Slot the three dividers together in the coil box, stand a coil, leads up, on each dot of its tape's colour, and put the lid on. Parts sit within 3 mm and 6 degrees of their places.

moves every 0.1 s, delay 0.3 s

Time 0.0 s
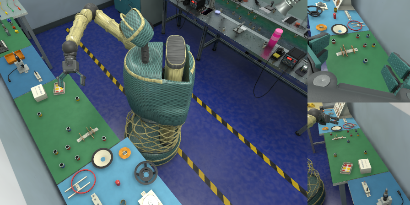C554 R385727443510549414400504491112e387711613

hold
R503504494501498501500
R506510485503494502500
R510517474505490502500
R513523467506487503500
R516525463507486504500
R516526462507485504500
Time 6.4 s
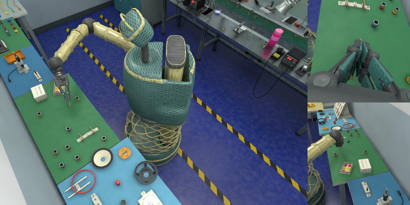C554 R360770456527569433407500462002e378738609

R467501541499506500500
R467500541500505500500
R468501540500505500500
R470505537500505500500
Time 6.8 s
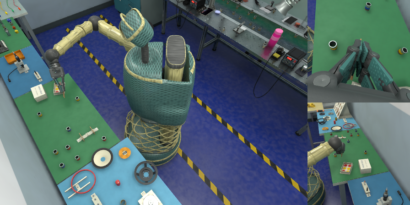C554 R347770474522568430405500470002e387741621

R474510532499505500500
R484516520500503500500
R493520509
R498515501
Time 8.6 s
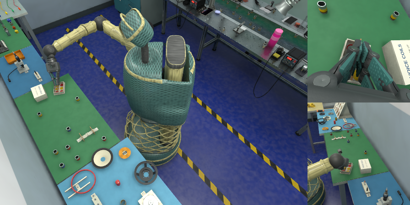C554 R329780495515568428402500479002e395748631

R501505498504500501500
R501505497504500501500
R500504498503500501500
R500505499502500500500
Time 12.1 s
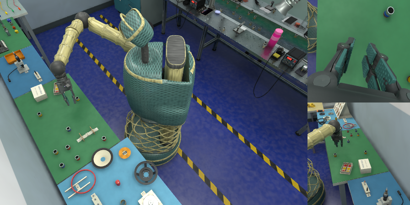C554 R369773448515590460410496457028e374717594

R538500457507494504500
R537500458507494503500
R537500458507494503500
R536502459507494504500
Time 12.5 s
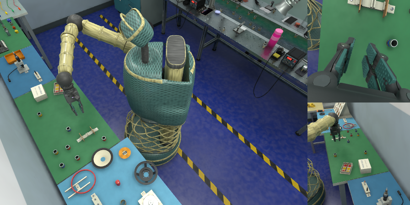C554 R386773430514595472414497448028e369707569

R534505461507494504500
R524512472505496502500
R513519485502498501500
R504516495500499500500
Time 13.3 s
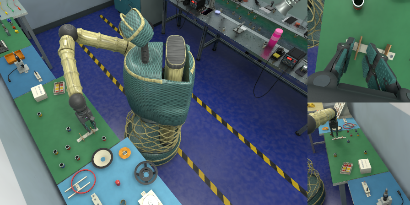C554 R406780406510599488422500438028e370698527

R499505500
R500511500
R500515500
R500515499
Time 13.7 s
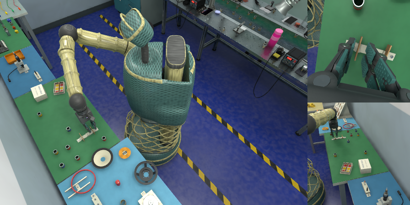C554 R406781406510599488422500438017e370698527

R500510500
R500504500
hold
R500500500500500500487
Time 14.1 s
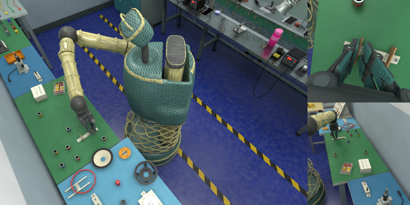C554 R406787406510599488422500438013e369701526

hold
hold
hold
R500496500
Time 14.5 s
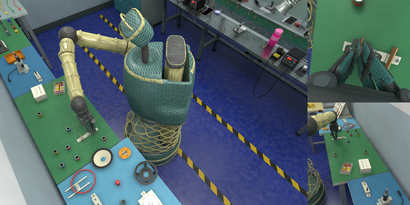C554 R406787406510599488422500438002e368701526

R500485500
R497473503500502500500
R491466511500507500500
R484468519500512500500
R478480526500517500500
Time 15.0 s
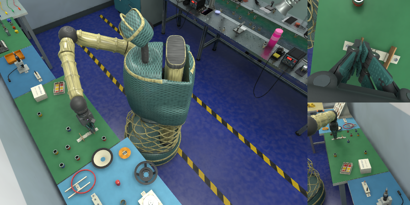C554 R406785406510599488422500438002e369700526

R475492530500519500500
R474498531500519500500
R474499531500519500500
R474500531500520500500
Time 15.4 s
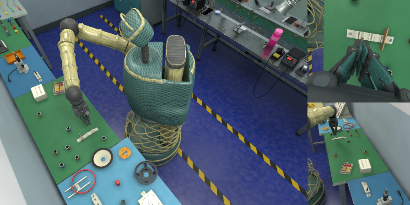C554 R398772415507599486411500455002e372691541

R474500531501520500500
R473500531501520500500
R474500530500519500500
R474500531500519500500
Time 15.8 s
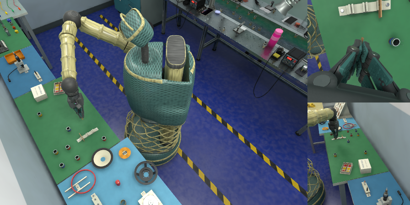C554 R389772426503599484402500479002e374689553

R474500531500520500500
R473500531501520500500
R474499531501519501500
R474499531501520501500
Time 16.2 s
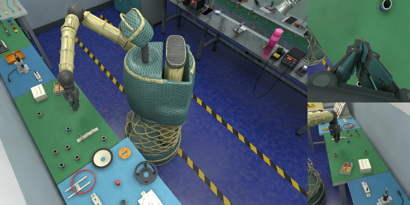C554 R377772440499599484400500508002e378686567

R474499531500520500500
R473500531500520500500
R473501531500519500500
R474500530500519500500
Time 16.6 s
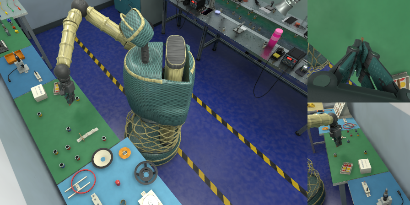C554 R366772454494599485407500537002e382683578

R474499530501520500500
R474499531501520500500
R474500531500519501500
R474500531500519501500
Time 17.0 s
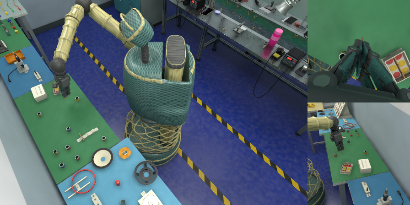C554 R355772467491599487422501562002e387682588

R474500531501520500500
R474499530501520500500
R474501530501519500500
R476505530500518500500
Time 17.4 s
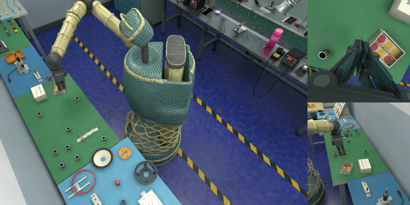C554 R343772481487599490443501582002e391681595

R479512525500516501500
R486519516501511501500
R494521508501505500500
R498515502500502500500
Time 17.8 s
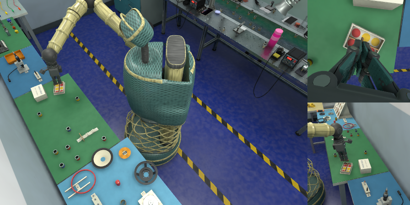C554 R332773494486599495469501595002e394681599

R500507500
hold
hold
hold
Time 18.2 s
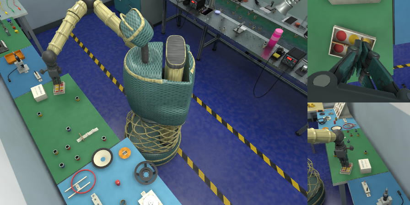C554 R328781499485599497479500598002e393683600

R500500500500500502500
R500501500500500507500
R501503500500500511500
R502504500500500508500
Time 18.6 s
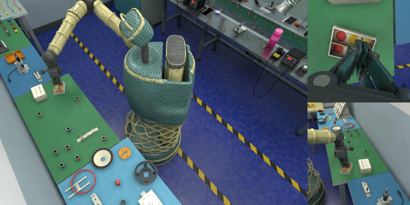C554 R329781499484599496479500598002e393683600

R501503500
R501502500
R502501500
hold
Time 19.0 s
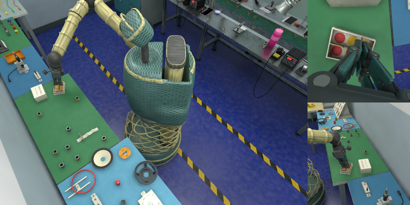C554 R329783499473596497480498598002e395680600

hold
hold
R500501500500500499500
R500503500501500497500
R499505500501500495500
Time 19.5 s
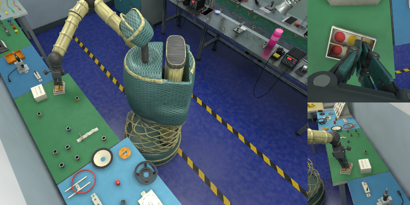C554 R329783499474596497480498598002e395680600

R498505499501500494500
R498505499501500494500
R499506499501500496500
R499506500501500498500
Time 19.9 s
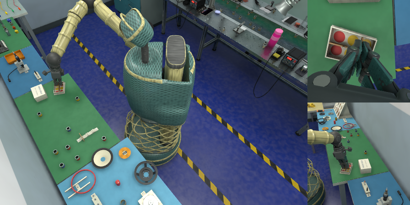C554 R329784499479598497479498598002e394682599

R500505500
R500506500
R500507500
R500506500
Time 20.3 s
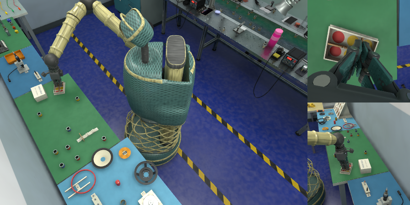C554 R329787499484599499479498598002e391684598

R500508500500500500500
R500510500
R500500500500500500500
hold
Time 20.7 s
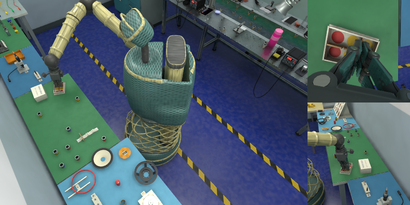C554 R329788499484599499479498598002e391684597

hold
hold
hold
hold
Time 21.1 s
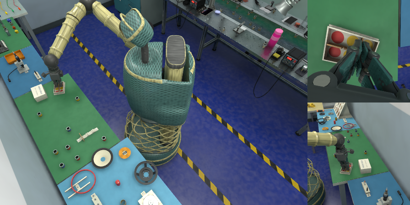C554 R328788499485599499479498598002e391684597

R500501500500500500510
R500501500500500500507
hold
hold
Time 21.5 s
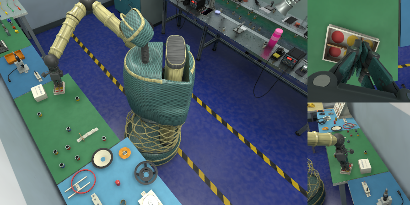C554 R329788499484599499479498598002e391684597

R501498499
R501489499
R501477498500499500500
R505470491500495500500
